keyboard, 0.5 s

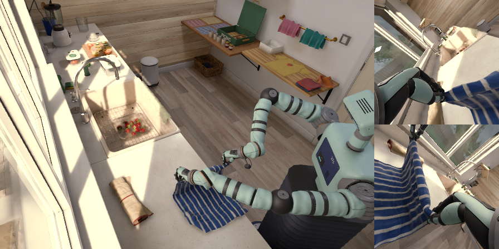R 262 1021 833, -12 99 5, -90 -13 41, 0, tips 15 32 106, 18 44 106, 3 39 106. L 20 969 688, -22 96 16, 77 27 -58, 0, tips 11 -31 105, 18 -40 105, 4 -40 106. Base. Camera 2063, 4 67 74, 100 -6 0

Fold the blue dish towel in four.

R> d19 f11 s36 k1 l1 L> d25 f19 s48 k2 e3 l3
